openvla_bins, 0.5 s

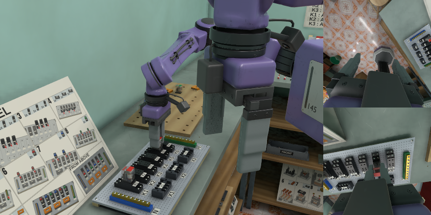R -14 99 992, 0 92 39, 40 -36 84, 20. L 91 46 451, -1 92 39, -28 -38 88, 94. Camera 549, 1 -92 -39

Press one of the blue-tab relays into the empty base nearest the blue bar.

128 120 125 128 129 129 84 128 128 128 128 128 128 255
